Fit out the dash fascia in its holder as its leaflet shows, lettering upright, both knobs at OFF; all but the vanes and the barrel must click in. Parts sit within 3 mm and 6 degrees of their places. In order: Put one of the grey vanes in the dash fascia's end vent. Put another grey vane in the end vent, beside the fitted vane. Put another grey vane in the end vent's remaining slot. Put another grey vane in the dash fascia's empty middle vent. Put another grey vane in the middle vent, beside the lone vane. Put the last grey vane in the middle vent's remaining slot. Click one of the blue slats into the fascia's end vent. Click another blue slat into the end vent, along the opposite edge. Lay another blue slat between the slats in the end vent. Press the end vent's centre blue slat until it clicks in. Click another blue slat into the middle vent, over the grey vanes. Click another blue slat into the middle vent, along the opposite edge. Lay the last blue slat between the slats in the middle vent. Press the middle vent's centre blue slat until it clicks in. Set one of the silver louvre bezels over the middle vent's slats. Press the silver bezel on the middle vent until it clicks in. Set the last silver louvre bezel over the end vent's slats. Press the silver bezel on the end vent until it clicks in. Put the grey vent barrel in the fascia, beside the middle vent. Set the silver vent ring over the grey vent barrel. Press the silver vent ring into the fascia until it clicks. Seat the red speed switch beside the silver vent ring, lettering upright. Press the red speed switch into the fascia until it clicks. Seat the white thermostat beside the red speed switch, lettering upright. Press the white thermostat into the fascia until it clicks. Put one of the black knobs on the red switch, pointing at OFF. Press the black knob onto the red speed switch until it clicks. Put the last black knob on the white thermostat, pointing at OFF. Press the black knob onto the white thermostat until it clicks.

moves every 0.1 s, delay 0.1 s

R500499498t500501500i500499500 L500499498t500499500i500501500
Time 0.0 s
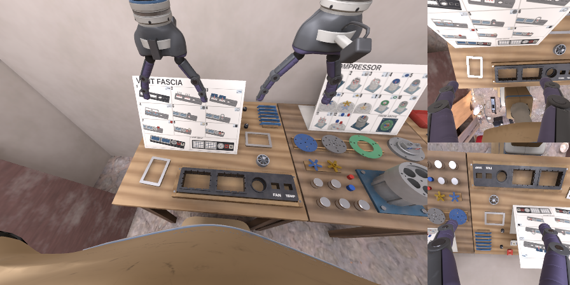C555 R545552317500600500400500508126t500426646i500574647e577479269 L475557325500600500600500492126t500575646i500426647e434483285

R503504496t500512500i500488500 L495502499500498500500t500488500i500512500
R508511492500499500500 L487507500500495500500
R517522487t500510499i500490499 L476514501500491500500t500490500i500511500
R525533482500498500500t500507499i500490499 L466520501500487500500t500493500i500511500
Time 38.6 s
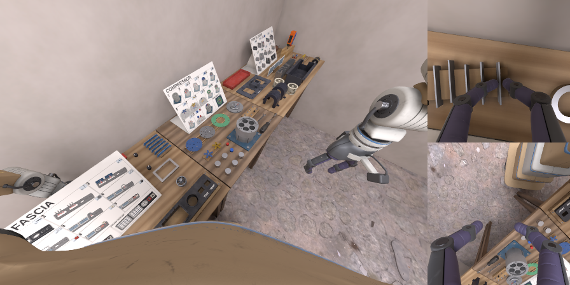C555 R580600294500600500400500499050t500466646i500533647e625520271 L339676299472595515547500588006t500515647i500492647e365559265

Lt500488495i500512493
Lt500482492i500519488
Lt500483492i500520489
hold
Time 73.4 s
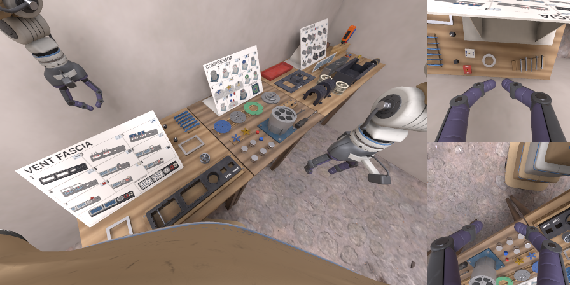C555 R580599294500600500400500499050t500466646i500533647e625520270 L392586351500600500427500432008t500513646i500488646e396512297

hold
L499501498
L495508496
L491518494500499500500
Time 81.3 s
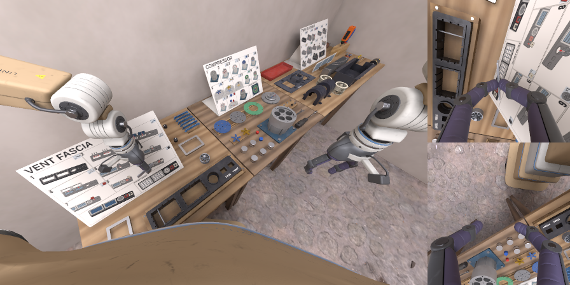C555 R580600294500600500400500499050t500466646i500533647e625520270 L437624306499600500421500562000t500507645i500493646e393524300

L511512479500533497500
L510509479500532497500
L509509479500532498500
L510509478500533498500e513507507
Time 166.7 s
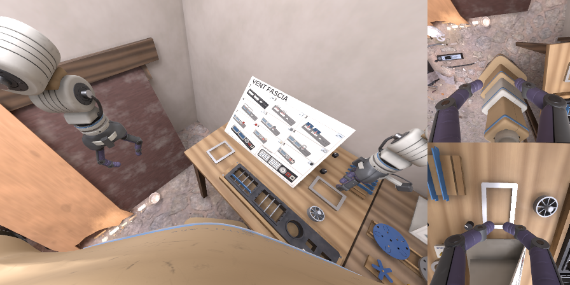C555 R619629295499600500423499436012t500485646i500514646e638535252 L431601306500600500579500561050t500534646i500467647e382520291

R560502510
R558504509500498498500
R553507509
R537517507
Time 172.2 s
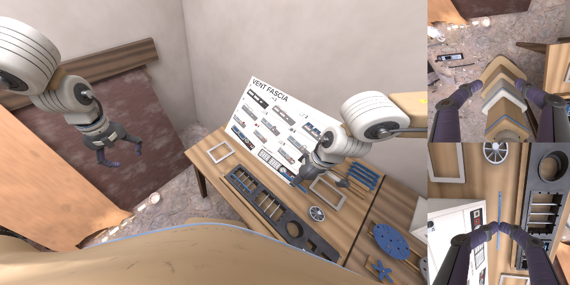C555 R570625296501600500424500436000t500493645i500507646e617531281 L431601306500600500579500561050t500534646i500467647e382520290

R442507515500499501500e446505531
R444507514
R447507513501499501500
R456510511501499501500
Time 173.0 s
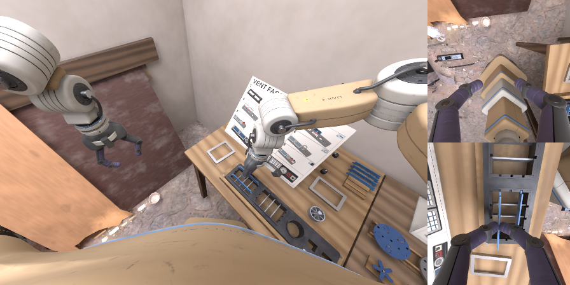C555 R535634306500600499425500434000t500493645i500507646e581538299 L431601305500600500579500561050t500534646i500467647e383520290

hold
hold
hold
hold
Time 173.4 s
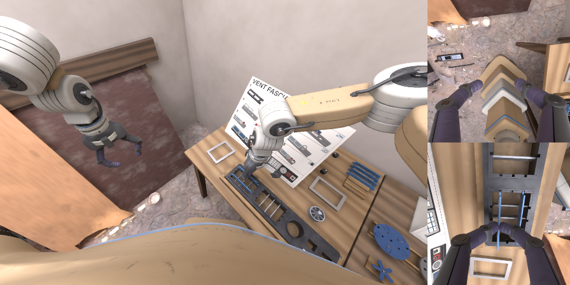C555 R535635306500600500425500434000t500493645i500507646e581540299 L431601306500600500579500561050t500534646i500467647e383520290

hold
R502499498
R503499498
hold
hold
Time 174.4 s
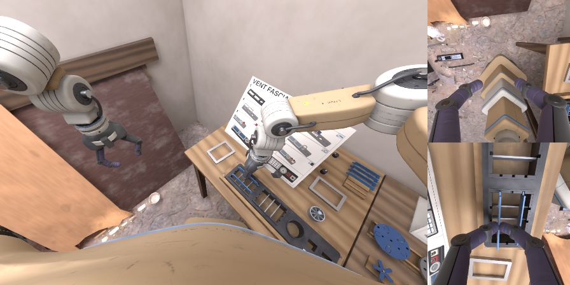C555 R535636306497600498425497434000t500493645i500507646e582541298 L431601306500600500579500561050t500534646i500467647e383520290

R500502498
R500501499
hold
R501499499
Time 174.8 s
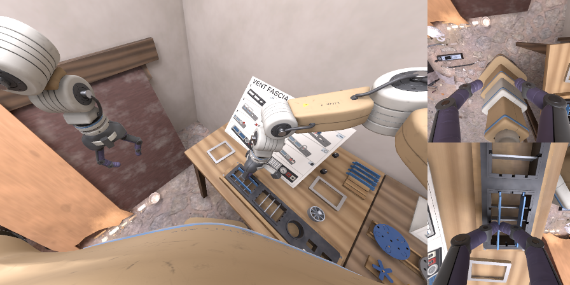C555 R535637306497600498425497434000t500493645i500507646e582542298 L431601305500600500579500561050t500534646i500467647e383520290

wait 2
R501503499t500521488i500470481
R501507499500501500500t500523486i500467478
R501508499i500466478
R501506499t500523486
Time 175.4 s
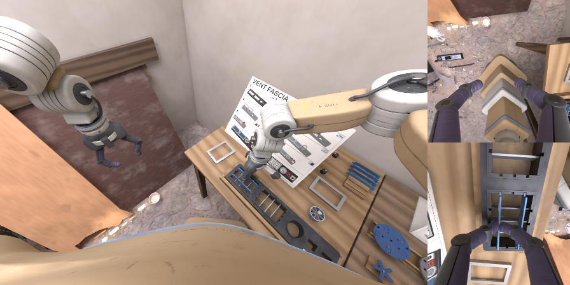C555 R535639306497600498425497434000t500494645i500507645e582543298 L431601306500600500579500561050t500534646i500467647e383520290

R501506498
R501505498
R501500498
R501496498
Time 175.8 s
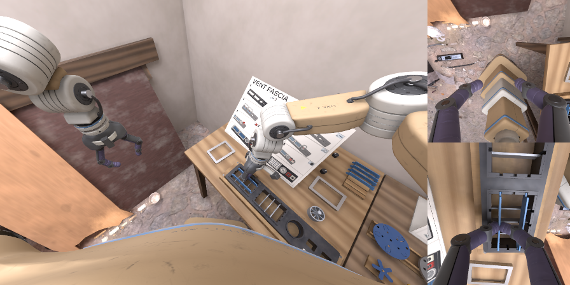C555 R535640306497600498425497434000t500494644i500507645e582543298 L431601306500600500579500561050t500534646i500467647e383520291

R501496498
hold
hold
Rt500512494i500481490
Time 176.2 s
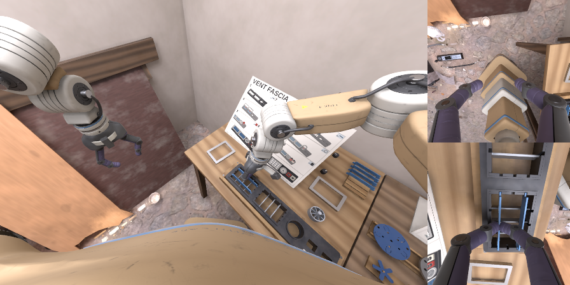C555 R535639306497600498425497434000t500494645i500507646e583543298 L431601305500600500579500561050t500534646i500467647e383520290

Rt500501500i500499500
Rt500498500i500502500
Rt500497500i500503500
Rt500498499
hold
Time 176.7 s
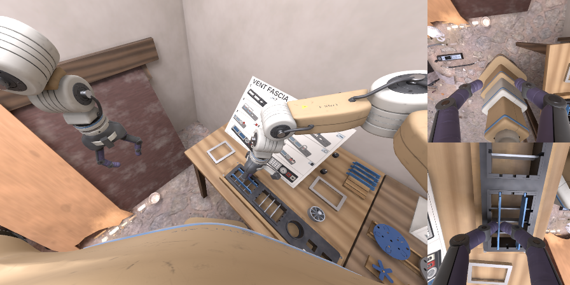C555 R535639306497600498425497434002t500491645i500509646e583543298 L431601305500600500579500561050t500534646i500467647e383520290

Rt500499500i500501500
Rt500498501i500502500
hold
Rt500498501
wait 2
R502489499501500499500t500498501
R506480497502500498500t500497501
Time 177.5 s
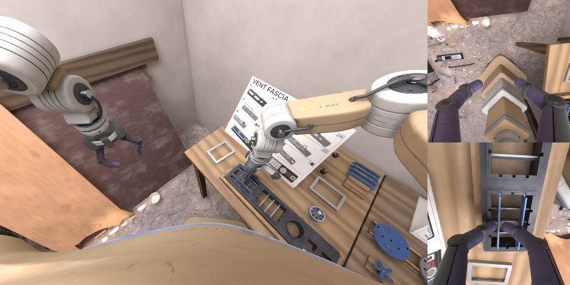C555 R535639306497600498425497434006t500489646i500512646e583543298 L431601306500600500579500561050t500534646i500467647e383520290

R522477492502500498500t500499500e518481497
R540481486501501498500e535482492
R553485483500502499500e548485485
R558488481
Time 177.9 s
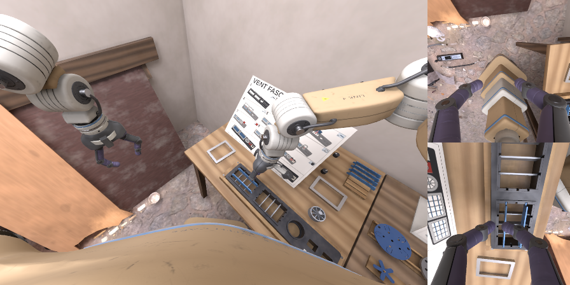C555 R544630303500600501424500435009t500487646i500512646e590535296 L431600305500600500579500561050t500534646i500467647e383520290

R559490481499502500500
R559490481
R557490482500502500500
R557491483
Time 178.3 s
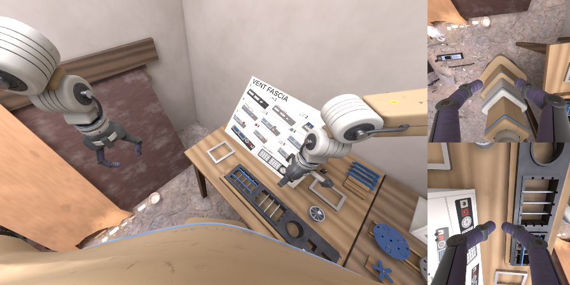C555 R567627296500600500423500437008t500487646i500512646e613532285 L431601306500600500579500561050t500534646i500467647e382520290

R559494488
R561497495499500499500e534499454
R561501504e526500460
R560503509500499499500
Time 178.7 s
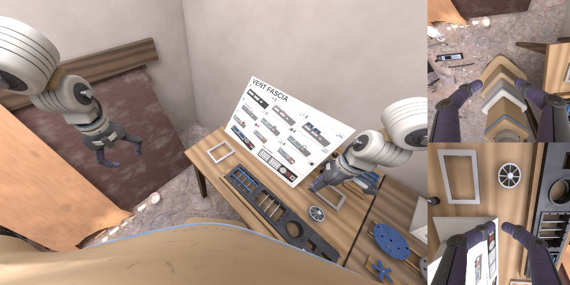C555 R591625292499600501422500438008t500487646i500512646e631532265 L431601306500600500579500561050t500534646i500467647e382520291

R560504511500498499500
R560504512
R559504512500498499500
R560504512
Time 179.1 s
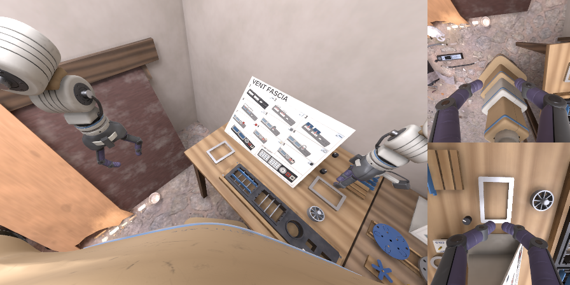C555 R616627296499600500423499436008t500487646i500512646e637534253 L431601306500600500579500561050t500534646i500467647e382521291

R559504512501498498500
R558505512
R556506512501498498500
R551510512
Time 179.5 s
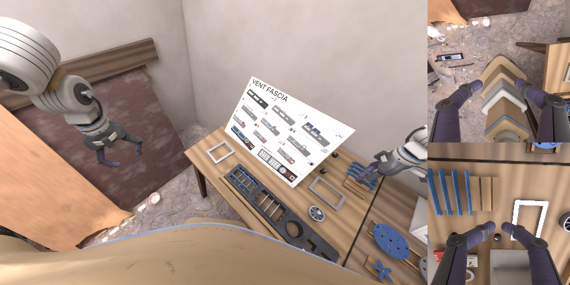C555 R640629301499600500424499435008t500487646i500512646e637535253 L431601306500600500579500561050t500534646i500467647e382521291

R534518508
R518525505
R505522502
R500515500
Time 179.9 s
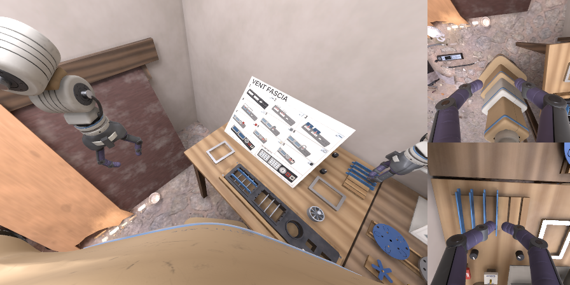C555 R656637304499600500425499434008t500487646i500512646e633540261 L431601306500600500579500561050t500534646i500467647e382520290

R498507500
hold
hold
hold
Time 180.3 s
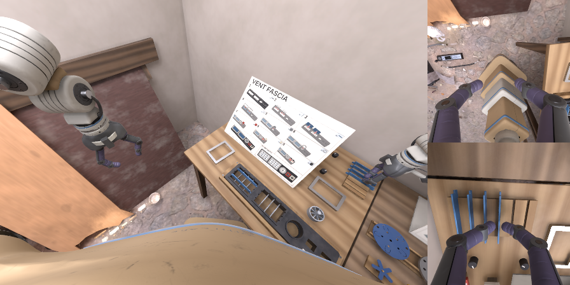C555 R657641304500600500425500434008t500487646i500512646e632543263 L431601306500600500579500561050t500534646i500467647e382520291

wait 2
R498498499
R497498499
R497497499
hold
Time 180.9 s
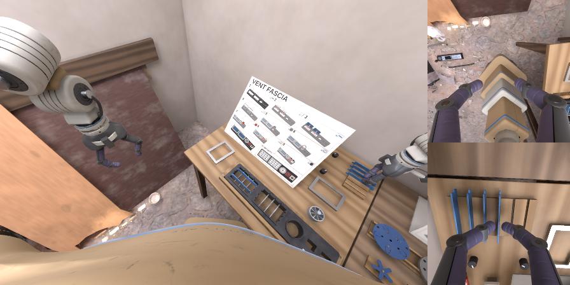C555 R656641304500600500425500434008t500487646i500512646e632543262 L431601306500600500579500561050t500534646i500467647e382520291

hold
hold
R498504499
R498509499500499501500
R499510498
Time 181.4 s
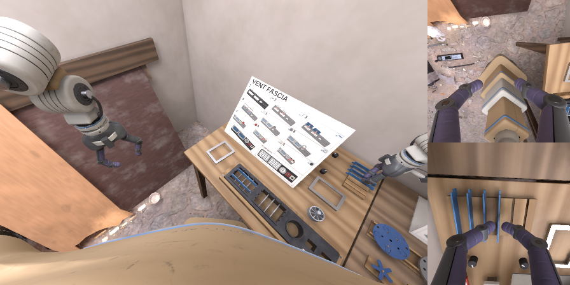C555 R656642304500600500425500434008t500487646i500512646e632543263 L431601306500600500579500561050t500534646i500467647e382520291

R499507499500500500500
R499503499
R498500499
hold
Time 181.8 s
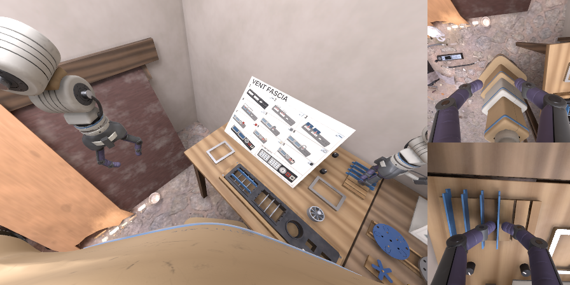C555 R656646304499600500425500433008t500487646i500512646e631546264 L431601306500600500579500561050t500534646i500467647e382520291

hold
R499498499t500505500i500496501
hold
Rt500505500i500495500
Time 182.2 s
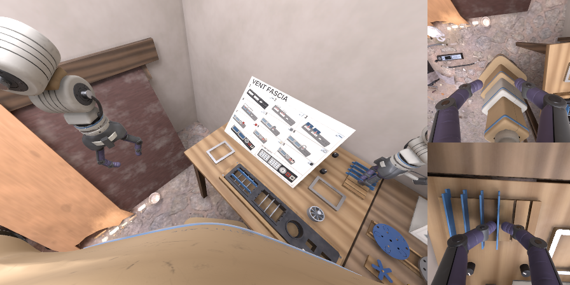C555 R656646304500600500425500433004t500489646i500511647e631546264 L431601306500600500579500561050t500534646i500467647e382520291

Rt500505500i500494500
Rt500506498i500491496
Rt500511494i500482491
R499496499t500515491i500476486
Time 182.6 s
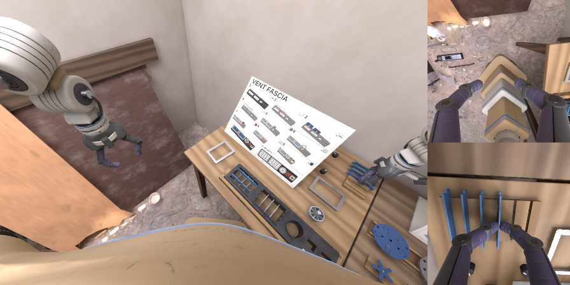C555 R656646304500600500425500433000t500492647i500508647e631546264 L431601306500600500579500561050t500534646i500467647e382520291

R499489499
R498479498t500516492i500476487
R493465495
R486458490500499500500
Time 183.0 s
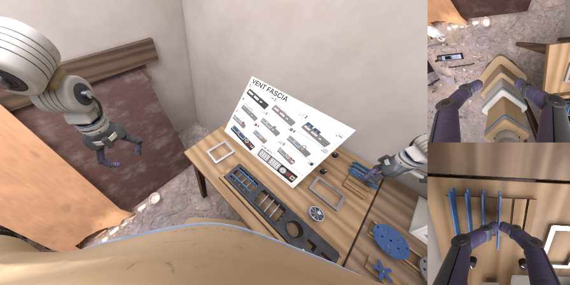C555 R656640304500600500425500433000t500493645i500507646e632543262 L431601306500600500579500561050t500534646i500467647e382520290

R472464481500497500500
R458475472499495500500
R450483467499495500500
R448487466499495501500
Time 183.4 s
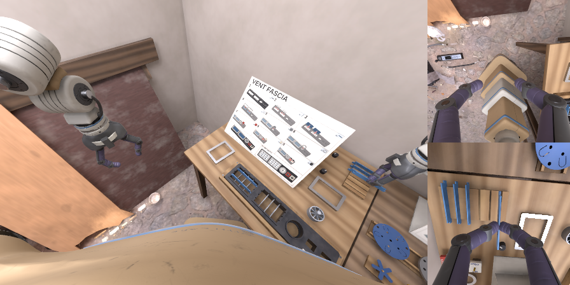C555 R643628296501600501429501430000t500493645i500507646e639536249 L431601306500600500579500561050t500534646i500467647e382521291

R448489468499495501500
R446490471499496501500
R443494483
R440498496e493492530
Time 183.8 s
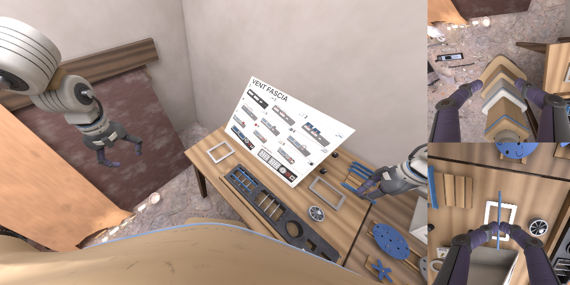C555 R622624285501600501433501426000t500493645i500507646e641537239 L431601306500600500579500561050t500534646i500467647e382521291

R438502506499501501500e487489548
R439503511499502501500
R438504512499502501500
R438503512500502502500
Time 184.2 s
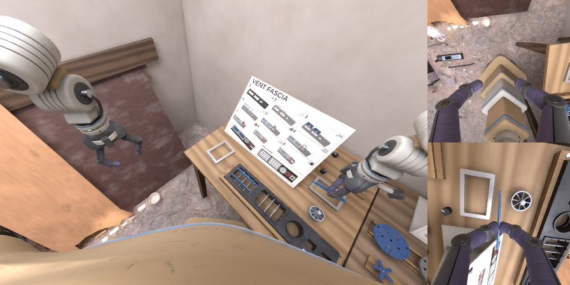C555 R598625288501600500432501427000t500493645i500507646e636533255 L431601306500600500579500561050t500534646i500467647e382520291

R439503512500503502500
R439504512e455500552
R440504512500502501500
R440503513500503500500
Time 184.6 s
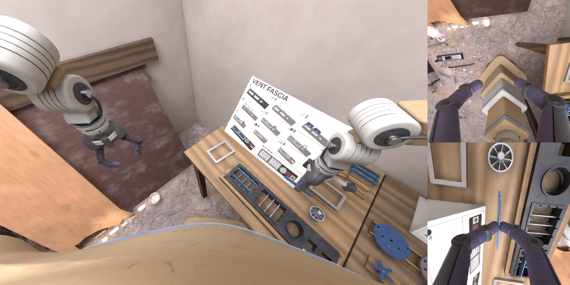C555 R573627293500600500429500429000t500493645i500507646e621533278 L431600306500600500579500561050t500534646i500467647e382520291

R440503513500503501500
R441503512500502501500
R443503512500502501500
R447504511501502501500
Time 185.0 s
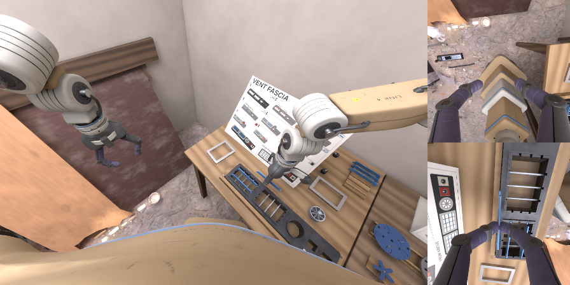C555 R548628299500600499427500432000t500493645i500507646e598535294 L431600306500600500579500561050t500534646i500467647e382520290

R457507509501502501500e457507511
R468511506e467508506
R484512503
R495512500
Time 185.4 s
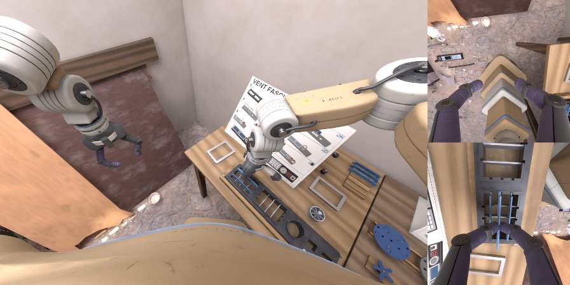C555 R531633303500600499425499434000t500493645i500507646e580538299 L431601305500600500579500561050t500534646i500467647e383520290

R501507499
hold
hold
hold
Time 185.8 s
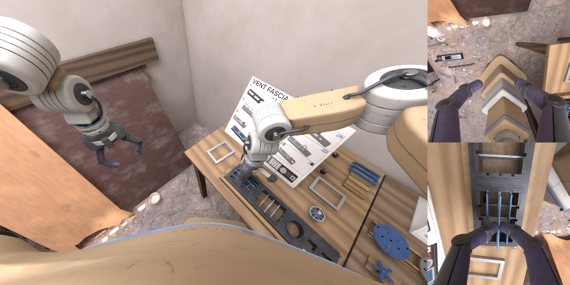C555 R531636303499600500425499434000t500493645i500507646e578541299 L431601305500600500579500561050t500534646i500467647e383520290

hold
hold
R503499499
hold
hold
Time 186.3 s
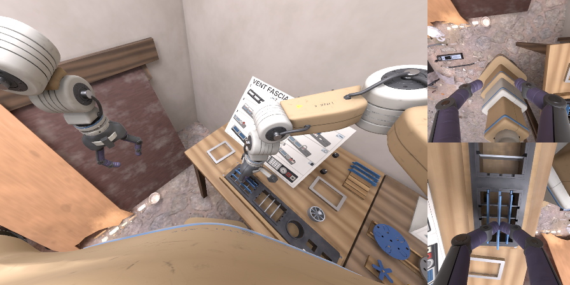C555 R531636303499600500425500434000t500493645i500507646e578541299 L431601306500600500579500561050t500534646i500467647e383520290

hold
R502501499497501503500
R502502500494501507500
R502502500495500506500
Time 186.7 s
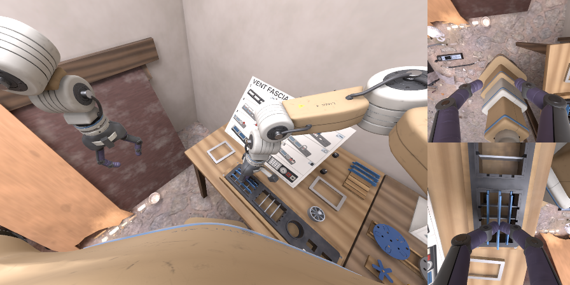C555 R532636303497600497425496434000t500493645i500507646e580541299 L431601306500600500579500561050t500534646i500467647e383520290

R502501499
R500502498
R500502498
hold
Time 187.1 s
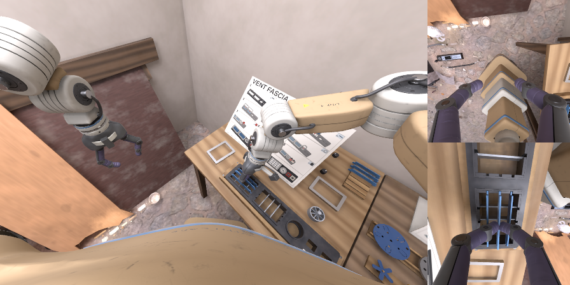C555 R531637303493600494425491434000t500493645i500507646e583543298 L431601305500600500579500561050t500534646i500467647e382520290

hold
hold
R501496499
R501494499
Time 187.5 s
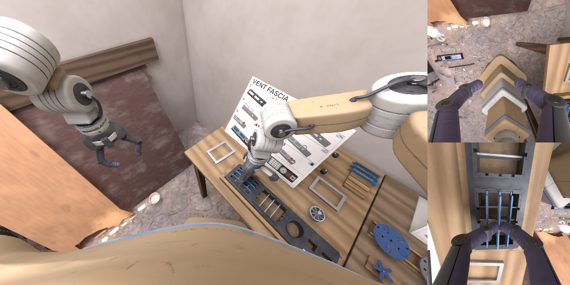C555 R531638303493600494425491434000t500493645i500507646e583543298 L431601305500600500579500561050t500534646i500467647e383520290

hold
hold
R501500499
R501501499
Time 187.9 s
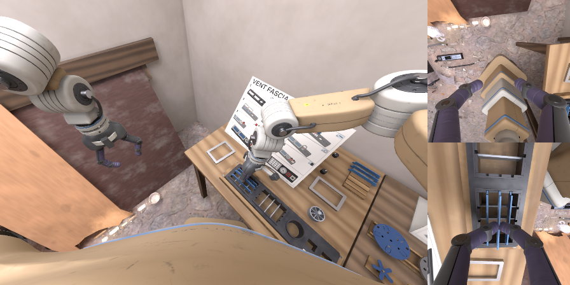C555 R531636303493600494425491434000t500493645i500507646e583543298 L431601306500600500579500561050t500534646i500467647e383520290

R501502499
R501502499
hold
hold
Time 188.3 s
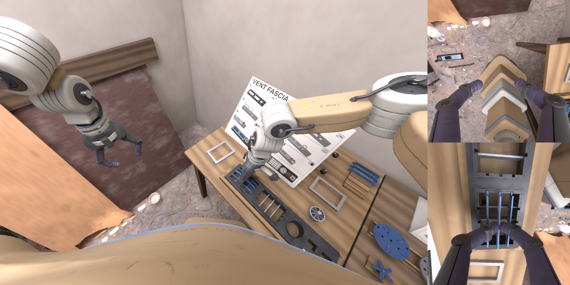C555 R531638303493600494425491434000t500493645i500507646e583543298 L431601306500600500579500561050t500534646i500467647e383520290

hold
Rt500508496i500487494
R501498499t500501500i500499500
Rt500498500i500502500
Rt500496500i500504500
R500498498
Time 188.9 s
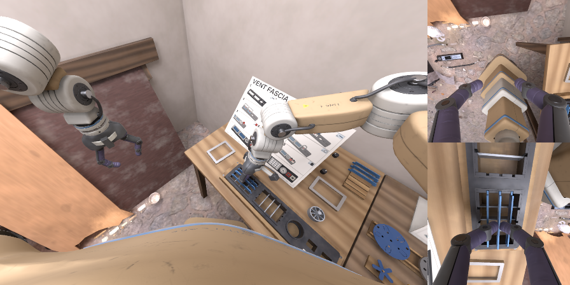C555 R531637303493600494425491434000t500492646i500509647e583543298 L431601306500600500579500561050t500534646i500467647e383520290

R500497498
R501497499i500502500
Rt500499500
R501499499
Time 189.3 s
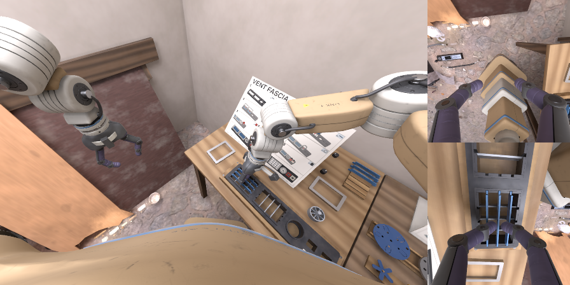C555 R531637303493600494425491434006t500489646i500511647e583543298 L431601306500600500579500561050t500534646i500467647e383520290

Rt500499500
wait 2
R499495497498500502500
R497491495497500503500
R496494494497501504500
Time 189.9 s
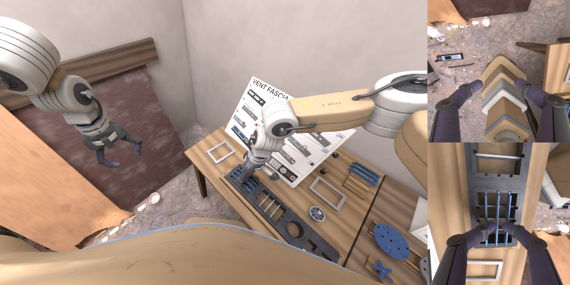C555 R531636303491599492426488434008t500488646i500512647e583543298 L431601306500600500579500561050t500534646i500467647e383520290

R496500494497501504500
R498504495
R500506498
R501508499
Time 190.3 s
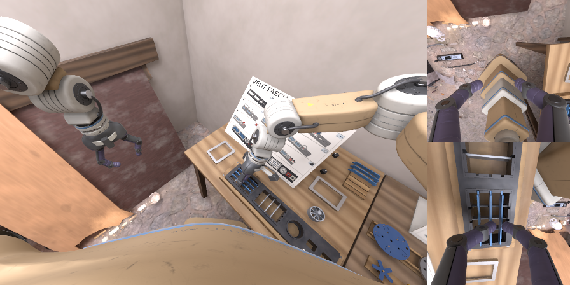C555 R529636301487599489425484435007t500488645i500512647e585544298 L431601306500600500579500561050t500534646i500467647e382520290

R500510498
Rt500496503
R499506496t500493504
R498499496t500492505
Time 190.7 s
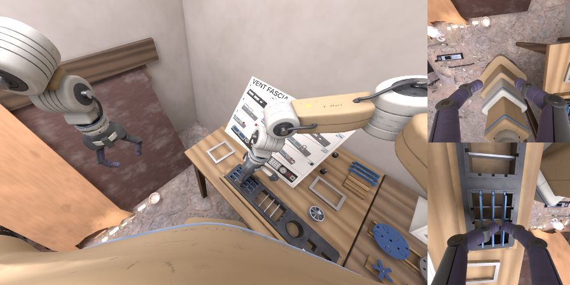C555 R530637302488599490425484435003t500493643i500513647e585544298 L431601306500600500579500561050t500534646i500467647e382521291

R498493496t500491506
R500490497t500492505
R502489499t500494502
R501492499t500501499
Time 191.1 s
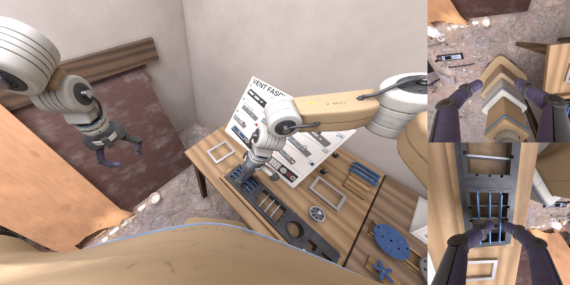C555 R529634301488599489426484435012t500484649i500513647e585543298 L431601306500600500579500561050t500534646i500467647e383520290

Rt500504498
Rt500504498
hold
hold
R502497498504500495500
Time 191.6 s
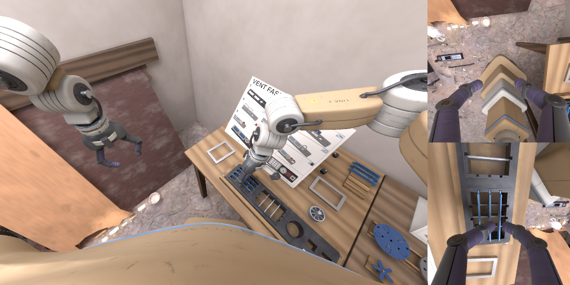C555 R529633301487599489426483435009t500487646i500513647e585542298 L431601306500600500579500561050t500534646i500467647e383520290

R507495496509500490500
R523493493509501490500
R542494489506501493500e524489495
R555495487503502497500e543490489
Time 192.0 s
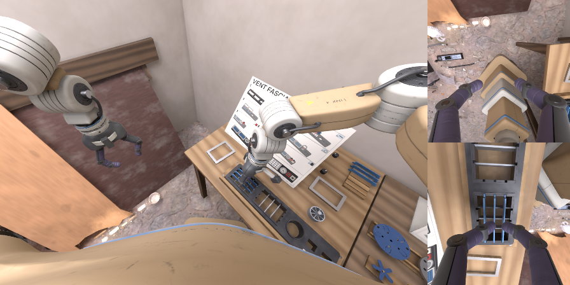C555 R533632300497600498424497435009t500487646i500513647e583540298 L431601305500600500579500561050t500534646i500467647e383520290

R558496487501502499500
R559496486499502500500
R558495486499502500500
R558495486499502499500
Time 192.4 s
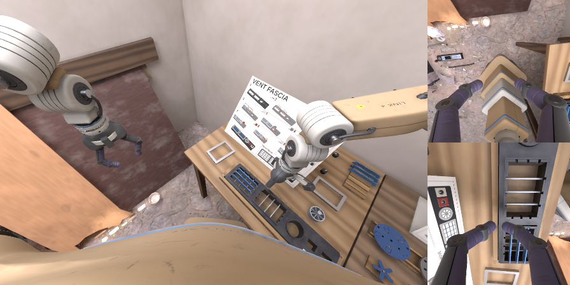C555 R556630295499600501422500437009t500487646i500513647e603536291 L431600306500600500579500561050t500534646i500467647e382520290

R559496487500502499500
R559497490e544495456
R559497495
R559498503
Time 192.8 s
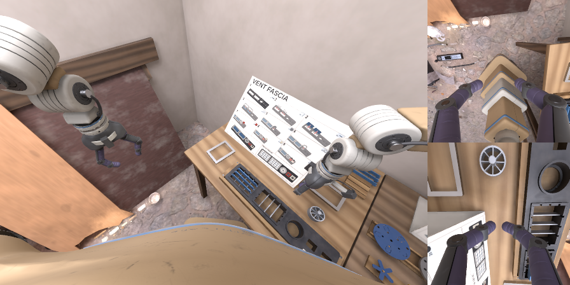C555 R580629290500600501421500439009t500487646i500513647e625535274 L431600306500600500579500561050t500534646i500467647e382520290

R558499510
R558500513500499499500
R557500514500498499500
R557500515500498499500
